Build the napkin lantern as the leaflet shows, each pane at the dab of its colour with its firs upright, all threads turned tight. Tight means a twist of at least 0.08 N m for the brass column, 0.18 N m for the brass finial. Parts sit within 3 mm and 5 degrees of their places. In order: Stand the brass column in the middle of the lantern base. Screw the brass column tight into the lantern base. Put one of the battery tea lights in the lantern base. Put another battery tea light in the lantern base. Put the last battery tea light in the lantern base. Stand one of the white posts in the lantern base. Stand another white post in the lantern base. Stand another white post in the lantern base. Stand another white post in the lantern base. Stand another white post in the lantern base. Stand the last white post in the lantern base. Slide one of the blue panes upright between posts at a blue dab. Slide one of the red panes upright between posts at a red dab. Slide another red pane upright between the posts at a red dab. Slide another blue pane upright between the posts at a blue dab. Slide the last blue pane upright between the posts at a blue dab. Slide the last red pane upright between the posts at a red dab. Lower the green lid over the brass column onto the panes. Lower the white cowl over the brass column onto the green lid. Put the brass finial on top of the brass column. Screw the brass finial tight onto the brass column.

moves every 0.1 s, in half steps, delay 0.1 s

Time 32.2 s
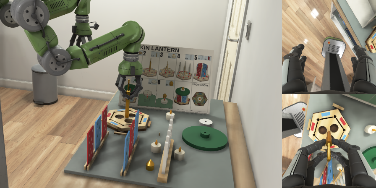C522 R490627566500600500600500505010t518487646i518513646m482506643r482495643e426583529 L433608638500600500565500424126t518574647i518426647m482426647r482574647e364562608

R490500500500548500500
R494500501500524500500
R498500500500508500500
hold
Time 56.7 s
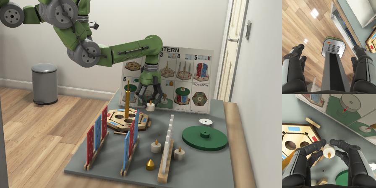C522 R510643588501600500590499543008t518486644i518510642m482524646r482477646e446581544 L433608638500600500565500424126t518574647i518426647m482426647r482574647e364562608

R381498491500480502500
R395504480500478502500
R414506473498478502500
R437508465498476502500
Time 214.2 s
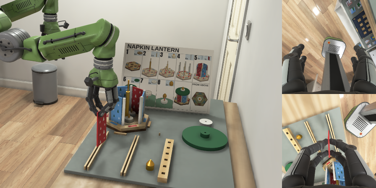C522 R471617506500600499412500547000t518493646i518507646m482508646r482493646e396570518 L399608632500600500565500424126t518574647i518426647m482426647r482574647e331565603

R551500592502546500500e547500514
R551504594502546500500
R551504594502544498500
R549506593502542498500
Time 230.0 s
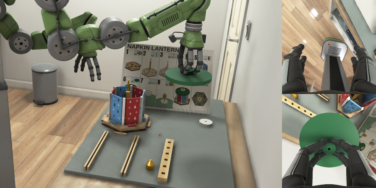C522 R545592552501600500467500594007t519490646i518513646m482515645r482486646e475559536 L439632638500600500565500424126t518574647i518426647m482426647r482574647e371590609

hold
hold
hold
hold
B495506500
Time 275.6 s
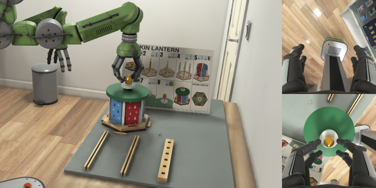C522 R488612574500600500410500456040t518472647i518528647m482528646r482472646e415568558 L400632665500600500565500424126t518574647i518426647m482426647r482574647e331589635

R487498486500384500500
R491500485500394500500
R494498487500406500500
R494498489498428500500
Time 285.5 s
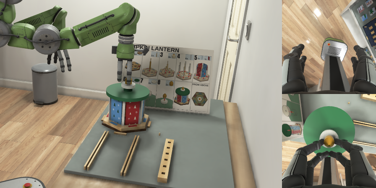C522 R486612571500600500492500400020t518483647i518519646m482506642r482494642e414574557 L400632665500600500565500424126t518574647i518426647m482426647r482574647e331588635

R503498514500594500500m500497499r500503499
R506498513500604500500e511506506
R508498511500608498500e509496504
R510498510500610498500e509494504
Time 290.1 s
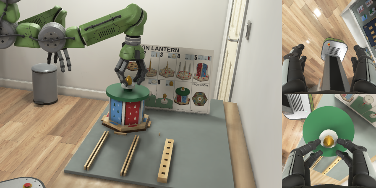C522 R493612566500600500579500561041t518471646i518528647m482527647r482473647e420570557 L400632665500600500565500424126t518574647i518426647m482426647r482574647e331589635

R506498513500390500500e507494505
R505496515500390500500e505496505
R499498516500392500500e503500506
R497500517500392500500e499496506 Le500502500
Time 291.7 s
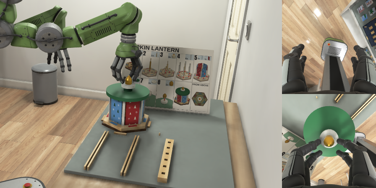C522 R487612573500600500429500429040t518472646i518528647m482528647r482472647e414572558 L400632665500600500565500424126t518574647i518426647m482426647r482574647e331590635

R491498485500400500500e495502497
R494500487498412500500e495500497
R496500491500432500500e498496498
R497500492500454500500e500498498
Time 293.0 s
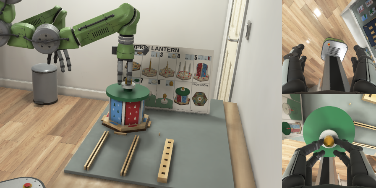C522 R486612570500600500506500400022t518481647i518520647m482517647r482483647e413573557 L400632665500600500565500424126t518574647i518426647m482426647r482574647e331590635

Rt500512494i500481491m500484492r500517492
Rt500519490i500471485m500476487r500525486
R500498500500502500500t500519491m500481490r500519489
R498496502500522500500t500520491i500471486m500485493r500515492
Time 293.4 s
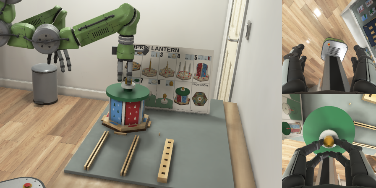C522 R486613570500600500506500400020t518482645i518518646m482506641r482495641e413573557 L400632665500600500565500424126t518574647i518426647m482426647r482574647e332590636

R499496506500548498500t501520492r500515493
R502496512500574498500
R503496514500594500500
R506496513500606500500e511504506
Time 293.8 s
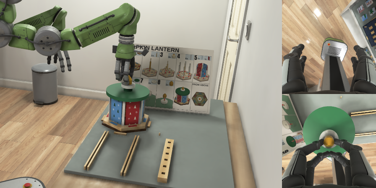C522 R486612572500600500456500410019t519482646i518518646m482506641r482495642e415575558 L400632665500600500565500424126t518574647i518426647m482426647r482574647e331590635

R510498512500610500500e511496506
R512498510500610498500e511494504
R513498506500610498500e513494504
R515496503500610500500e515494503
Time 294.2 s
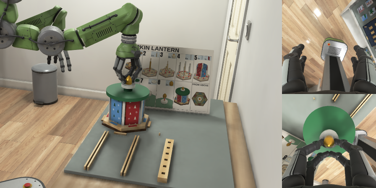C522 R489613574500600500404500471019t519482646i518518646m482506642r482495642e417574559 L400632665500600500565500424126t518574647i518426647m482426647r482574647e331590635

R514498499500610500500e516496501
R515498495500610498500e514496501
R513496494500610498500e514494499
R510496490500610500500e512492498
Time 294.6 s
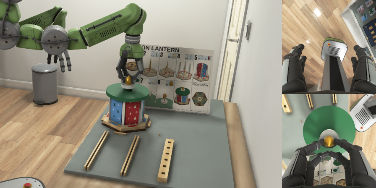C522 R492613574500600500413500550019t519482646i518518646m482506642r482495642e420573559 L400632665500600500565500424126t518574647i518426647m482426647r482574647e331590635

R510498488500612500500e511494496
R507498484500612500500e508496497
R503498483500610498500e503496495
R499498484500610498500e501498494
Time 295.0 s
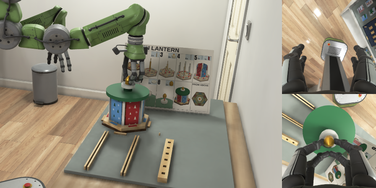C522 R495613571500600500478500597019t519482646i518518646m482506642r482495642e422573558 L400632665500600500565500424126t518574647i518426647m482426647r482574647e331589635

R497498482500612500500e501500494
R493498483502612500500e499502494
R491498485502610500500e495504495
R488498488500610500500e493504495
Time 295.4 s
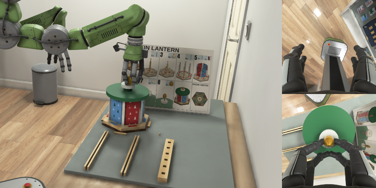C522 R494613567500600500557500582019t519482646i518518646m482506642r482495642e421573557 L400632665500600500565500424126t518574647i518426647m482426647r482574647e331590635

R484498489500610500500e491504496
R482498493500610500500e489506496
R483498495500608500500e489506498
R484498499500596500500e489504498
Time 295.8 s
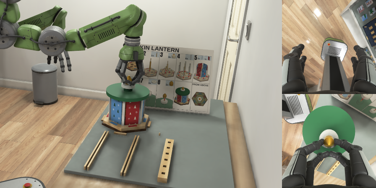C522 R491613565500600500599500516019t518482646i518518646m482506642r482495642e418574556 L400632665500600500565500424126t518574647i518426647m482426647r482574647e331590635

R486498501500578500500e490504500
R490498502500560500500e492504499
R492498501500548500500
R492498501500542500500i501471486
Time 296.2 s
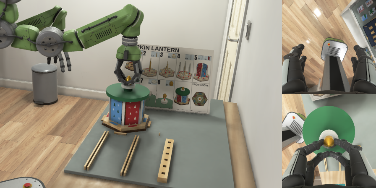C522 R489613566500600500595500469019t518482646i518518646m482506642r482495642e417575556 L400632665500600500565500424126t518574647i518426647m482426647r482574647e331590635

R492498503500542500500
R492498503500542500500
R492498503500540500500
R492498503500540498500
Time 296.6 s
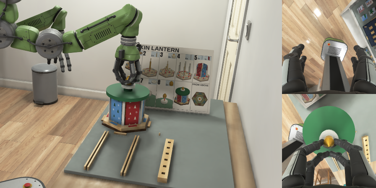C522 R488613566500600500583500445020t518482646i518518646m482506642r482495642e416577556 L400632665500600500565500424126t518574647i518426647m482426647r482574647e331590635

R494498503500538498500
R496498503500524500500
R498498500500510500500
hold
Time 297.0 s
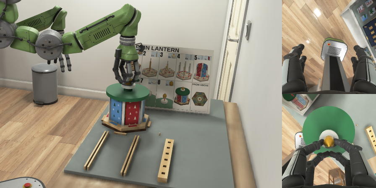C522 R487613567500600500570500428020t517482646i518518646m482506642r482495642e416578556 L400632665500600500565500424126t518574647i518426647m482426647r482574647e331590635

hold
Rt500510496i500485494m500492496r500508496
Rt500501500i500499500m500499500r500501500
Rt500499500i500501500m500501500r500499500
Rt501499500i500501500m500501500r500499500
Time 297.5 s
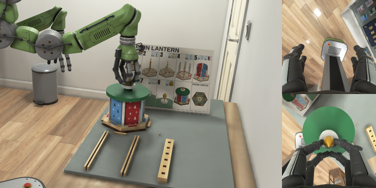C522 R487613567500600500570500428023t517480647i518520647m482507642r482494642e416578556 L400632665500600500565500424126t518574647i518426647m482426647r482574647e331590635

Rt501499500i500502500m500502500r500498500
Rt500498500i500502500m500502500r500498500
Rt500491500i500508500m500513502r500485502
Rt501488499i500509500m500518503r500481503
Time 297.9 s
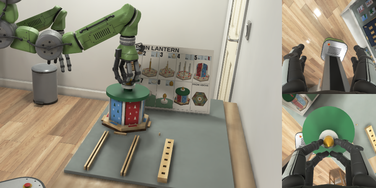C522 R487613567500600500569500428027t517478647i518522647m482509642r482492643e416578556 L400632665500600500565500424126t518574647i518426647m482426647r482574647e331590635

Rt501492500m500517503r500482503
Rt501498500m500511502r500489502
Rr500494501
Rm500503501
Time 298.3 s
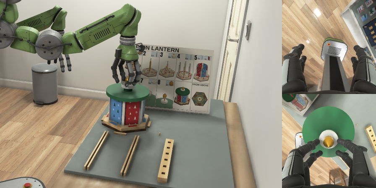C522 R487613567500600500569500428044t519469646i518530647m482528646r482472646e416578556 L400632665500600500565500424126t518574647i518426647m482426647r482574647e331590635

hold
hold
R496484501t500495500i500506500m500507500r500493500
R496468501t500489500i500512500m500512500r500488500
R500460500t500484500i500516500m500517500r500483500
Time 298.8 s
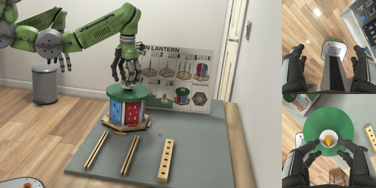C522 R487610567500600500569500428049t519467646i518533647m482532646r482468646e416577556 L400632665500600500565500424126t518574647i518426647m482426647r482574647e331590635

R510458500500498500500t500483500i500518500m500518500r500482500
R540466497500494500500t500482500i500518500m500519500r500481500
R567478490500488500500t500483500i500519500m500518500r500481500
R564484472500484500500t500481500i500519500m500518500r500481500
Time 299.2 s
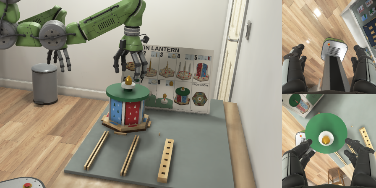C522 R495603566500600500573500431098t519442647i518557647m482557647r482443647e424568557 L400632665500600500565500424126t518574647i518426647m482426647r482574647e332590636

R544484451500480500500t500486501i500517500m500517500r500483500
R518486434502478498500
R500490423502476498500t500494499i500505499e499488472
R489496417500474498500t500497499
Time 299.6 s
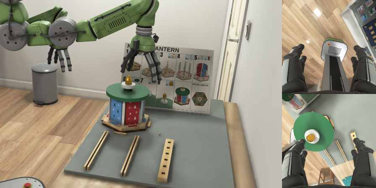C522 R501600553500600501583501444126t519427647i518574647m482574647r482426647e428564552 L400632665500600500565500424126t518574647i518426647m482426647r482574647e331590635

R482500412498472498500t500499499
R478506413498474500500
R477506419500476500500
R477508429500480500500
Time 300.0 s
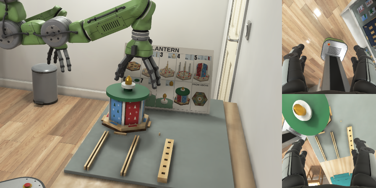C522 R497601535500600501592500461126t519426646i518574646m482574647r482426647e425563546 L400632665500600500565500424126t518574647i518426647m482426647r482574647e331589635

R479506439498484500500
R483502460498488500500
R491500481
R495500495
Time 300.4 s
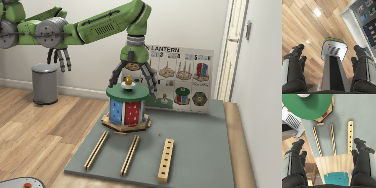C522 R494602525500600500595500470126t519426646i518574646m482574647r482426647e423563543 L400632665500600500565500424126t518574647i518426647m482426647r482574647e331589635

hold
hold
hold
hold
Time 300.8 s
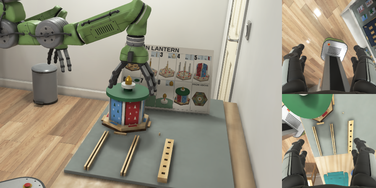C522 R494603525500600500595500470126t519426646i518574646m482574647r482426647e423563543 L400632665500600500565500424126t518574647i518426647m482426647r482574647e331589635

R496498501
R496498501
R496498501
hold
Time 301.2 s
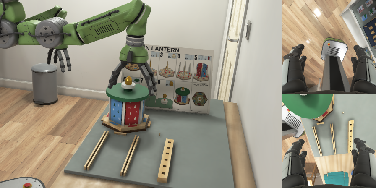C522 R494603525500600500595500470126t519426646i518574646m482574647r482426647e423563543 L400632665500600500565500424126t518574647i518426647m482426647r482574647e331589635

hold
hold
hold
hold
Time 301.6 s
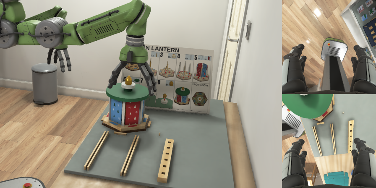C522 R494603525500600500595500470126t519426646i518574646m482574647r482426647e422563543 L400632665500600500565500424126t518574647i518426647m482426647r482574647e331589635

done
